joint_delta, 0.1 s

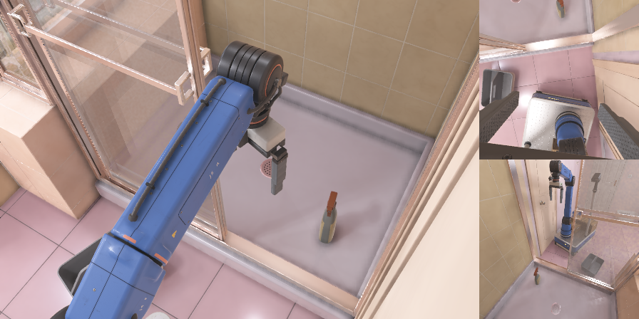R joints -20 -6 85 0 101 18, 700 89 1033, -1 0 -100, 5 -100 0, 128. Camera 355 -342 1852, 34 47 -82, 77 -64 -5

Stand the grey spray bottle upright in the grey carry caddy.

R505519538498439470500
